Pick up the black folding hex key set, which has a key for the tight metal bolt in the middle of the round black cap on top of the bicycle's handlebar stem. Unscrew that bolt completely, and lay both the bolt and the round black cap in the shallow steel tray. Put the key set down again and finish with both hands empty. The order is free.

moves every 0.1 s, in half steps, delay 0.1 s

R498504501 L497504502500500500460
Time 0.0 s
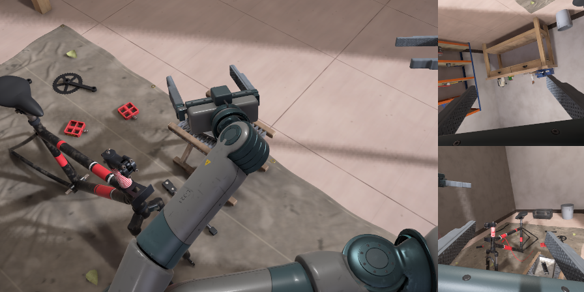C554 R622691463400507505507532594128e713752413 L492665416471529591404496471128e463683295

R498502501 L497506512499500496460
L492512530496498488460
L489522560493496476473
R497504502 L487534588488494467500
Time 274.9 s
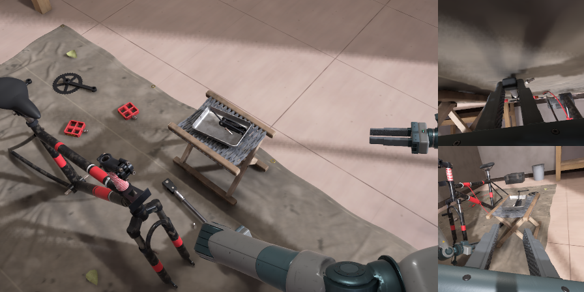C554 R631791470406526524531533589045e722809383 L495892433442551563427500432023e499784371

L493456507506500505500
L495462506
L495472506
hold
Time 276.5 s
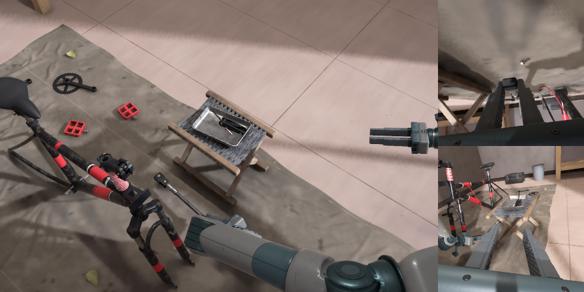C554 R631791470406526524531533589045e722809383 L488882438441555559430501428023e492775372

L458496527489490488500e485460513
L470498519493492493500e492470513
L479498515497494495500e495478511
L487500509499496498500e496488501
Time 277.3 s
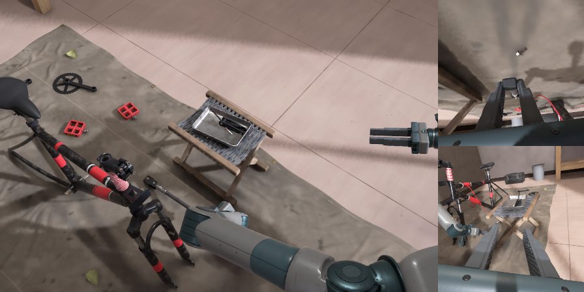C554 R631791470406526524531533589045e722809383 L480881444442565549436501423023e490768374

L498504501499500498509
hold
L498500501501500502500
L498496501503500505500
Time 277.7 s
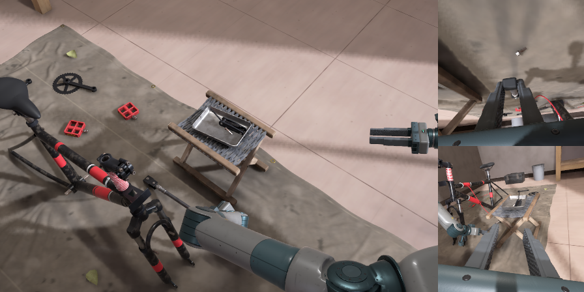C554 R631791470406526524531533589045e722809383 L480881444442565549436501423024e490768374

L497488502507500510500
L497482502509500513500
L495480503512500513500
L495478503513500515500
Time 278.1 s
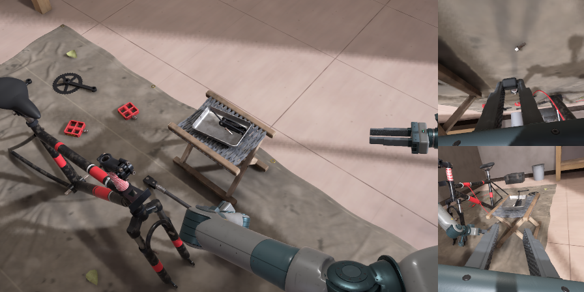C554 R631791470406526524531533589045e722809383 L479879444439561551436500423024e490768374

L495478503513500515500
L496480505512500513500
L498484504509500513500
L498488504507500510500
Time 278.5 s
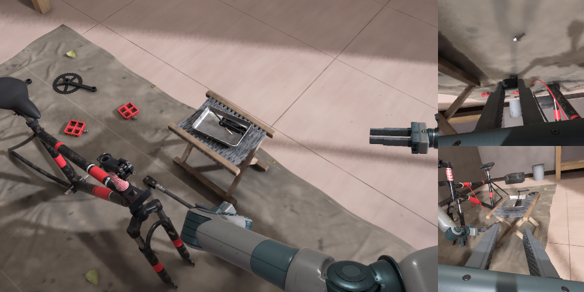C554 R631791470406526524531533589045e722809383 L478875445435552555436501423024e490770374

L500494503505500507500
L498498501
hold
hold
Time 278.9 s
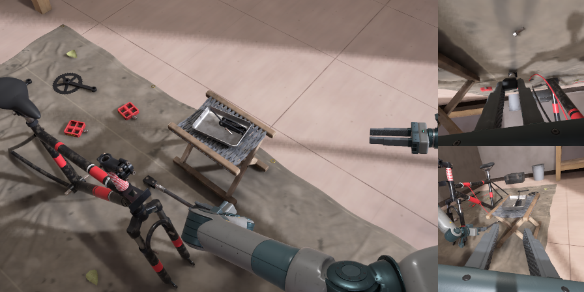C554 R631791470406526524531533589045e722809383 L478873445433549556436500423024e491770374

hold
L500504500500500500490
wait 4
L502490506501498502500
L500476514501496502500
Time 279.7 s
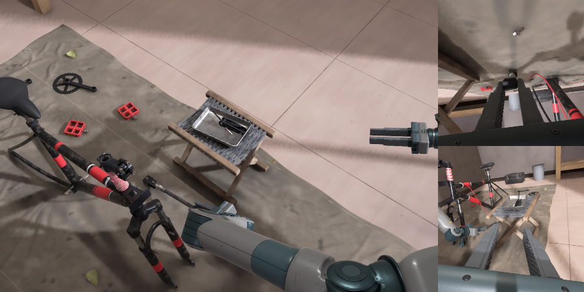C554 R631791470406526524531533589045e722809383 L478873445433549556436500423023e491770374

L484468536502494503500
L462468554503492505500e506476525
L444478567503492505500e513484528
L438484569505492504500
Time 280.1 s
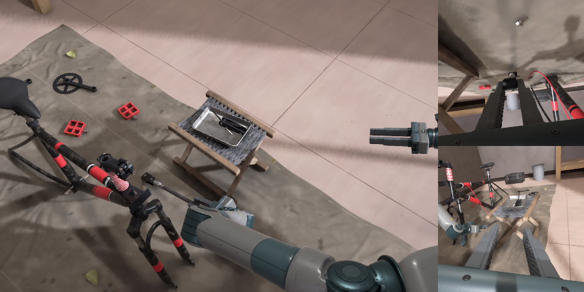C554 R631791470406526524531533589045e722809383 L477869449432549554438500422023e491768376

L444488560
L458494545503496505500
L475496527
hold
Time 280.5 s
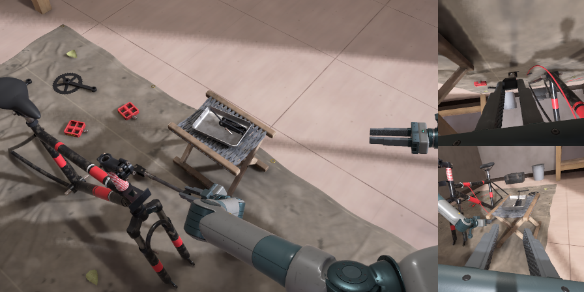C554 R631791470406526524531533589045e722809383 L468866459429548552441501419023e493767379

hold
hold
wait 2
R500508500 L498502501
R500514500e502510499
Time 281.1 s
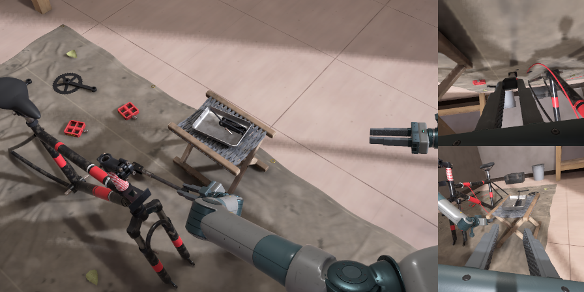C554 R631791470406526524531533589045e722809383 L466866461429547552441500419023e494767380

R498520501e502516499
R498526501e501524502
R498530501e501530502
R500536500e500536500
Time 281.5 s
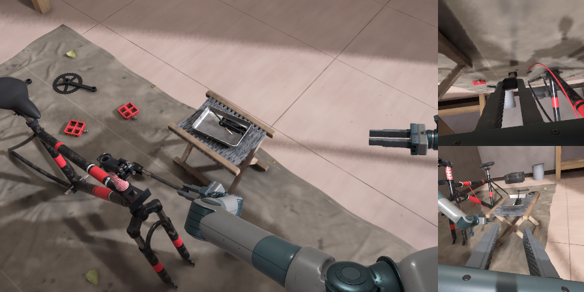C554 R631793470406526524531533589045e722811383 L466866461429547552441500419023e493768380

R500542500e500540500 L500502500e478506494
R498546501e500544500 L498500501e475506493
R498552501e503548500 Le474510491
R498556501e503552500 Le476514490
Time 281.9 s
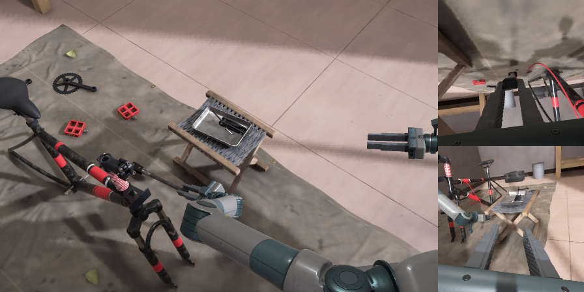C554 R631799470406526523531533589045e722817383 L466866461429547552441500419023e489769379

R500558500e503556500 Le473516487
R500552500e500550500 Le477516489
Re500534500 Le484510492
Re503524505 Le487510492
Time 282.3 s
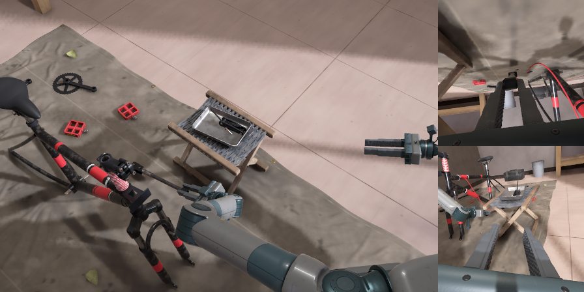C554 R631807470406526523531533589045e722824382 L466866461429547552441500419023e486771378

Re507520510 Le487510492
Re508520511 Le487510492
Re509520513 Le487510492
Re509520513 Le487510492
Re509520513 Le487510492
Re509520513 Le487510492
Re509520513 Le487510492
Re509520513 Le486510490
R498504501e508520511 Le486510490
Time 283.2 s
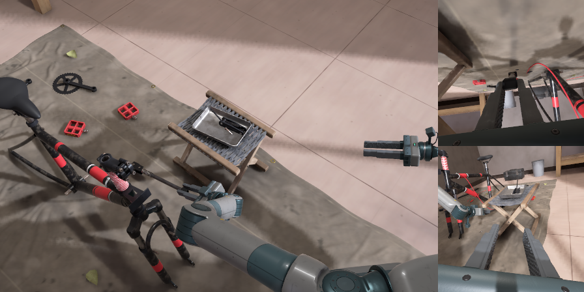C554 R631809470406526523531533589045e721825381 L466866461429547552441500419023e487771378

Re507510507 L500502500e490504493
Re508520511 Le486508490
hold
hold
hold
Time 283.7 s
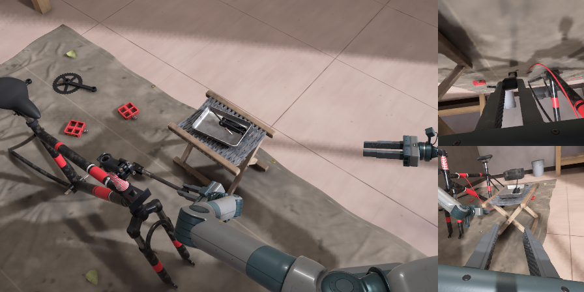C554 R631810470406526524532533589045e722827383 L466866461429548552441500419023e485772377

hold
hold
L489502505501498502500
L474502511501496502500
L454500521501494502500
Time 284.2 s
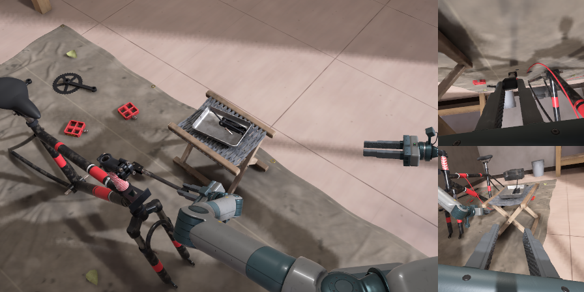C554 R631809470406526524531533589045e722827383 L466866461429548552441500419023e485772377

L438502527502492503500
L426502531502490503500
L423502533502490503500
L422500531501490502500
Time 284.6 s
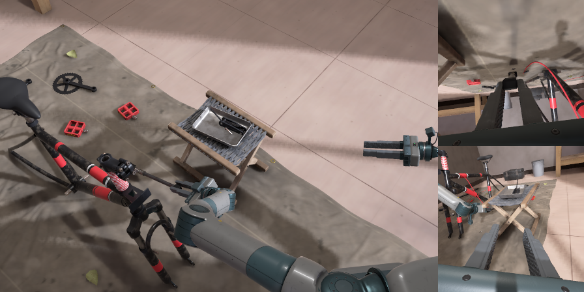C554 R631809470406526524531533589045e722827383 L458866465427548549445500417023e486773378

L421498534501490502500
L421498534501488502500
L424500535502490503500
L432500529502490503500
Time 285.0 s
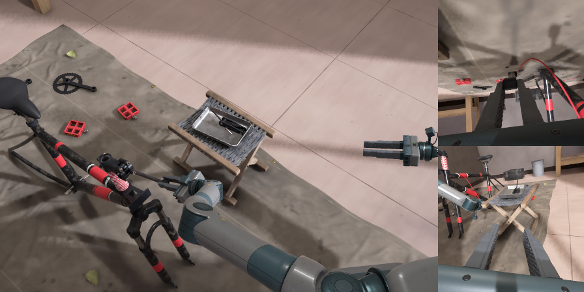C554 R631809470406526524531533589045e722827383 L445865470425549544450500414023e488774381

L443500524
R500502500 L458502517502494503500e524506523
L469502512e517504517
L481502508e512500513
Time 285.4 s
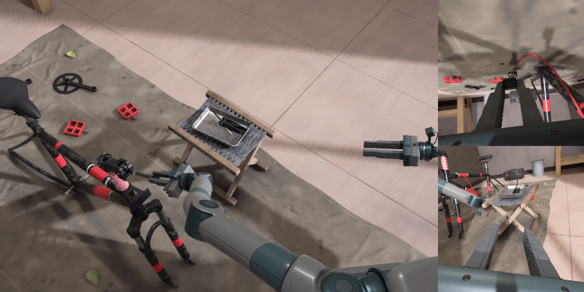C554 R631809470406526524531533589045e722827383 L435865475423549541454501411023e493777384

L491502504501498504500e506500505
Le504500502
hold
L498502501
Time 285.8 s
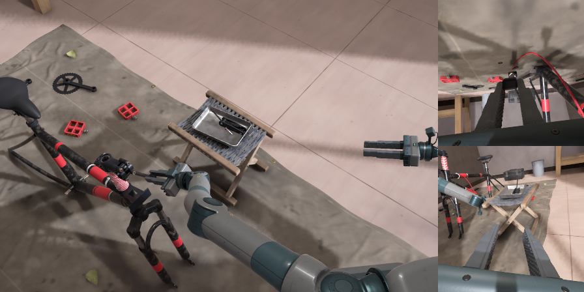C554 R631809470406526524531533589045e722827383 L433865475422548540455500411023e494777386

hold
Re517490503
R498502501e546474509
Re572456515
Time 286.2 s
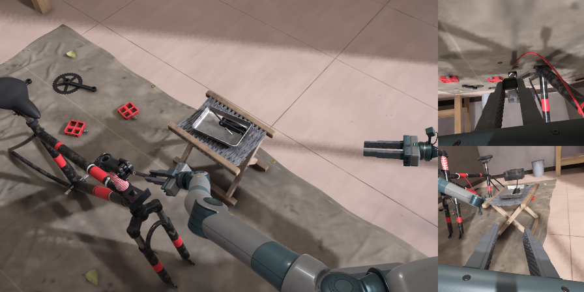C554 R631809470406526523531533589045e723827383 L433865475422548540455500411023e494777386

Re586444520
Re585436523
Re581432523
Re573430524
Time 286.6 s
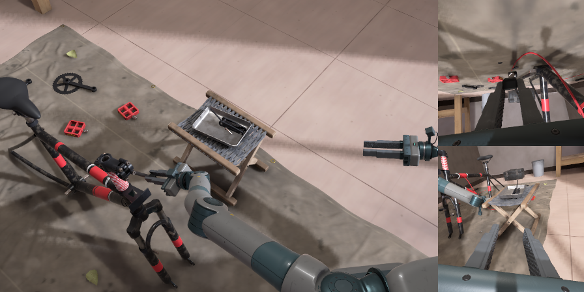C554 R631809470406526524531533589045e734819386 L433865475422548540455500411023e494777386

R500504500e566428524
Re560428526
Re555426525
Re549428527
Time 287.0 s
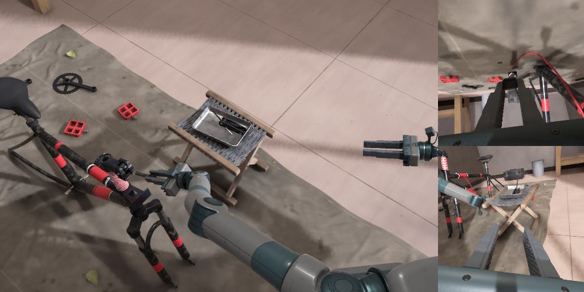C554 R631809470406526524531533589045e745808390 L433865475422548540455500411023e495777386

Re543428526
Re537432525
Re526446519
hold
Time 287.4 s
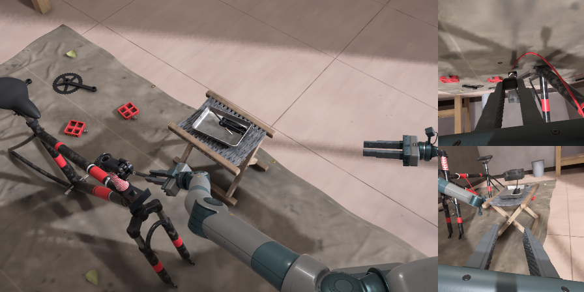C554 R631809470406526524532533589045e753797394 L433865475422548540455500411023e495777386

hold
R500504500
R500504500
hold
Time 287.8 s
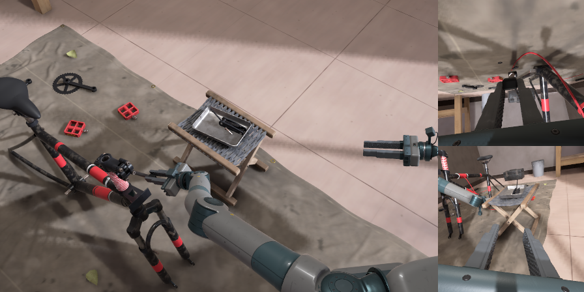C554 R631809470406526524532533589045e754793395 L433865475422548540455500411023e495777386

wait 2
R498508501
R498516501e503512500 L498502501e485498493
R498524501e503522500 Le484500492
R500534500e503532500 Le475502489
R500538500e499534496 L498498501e479500491
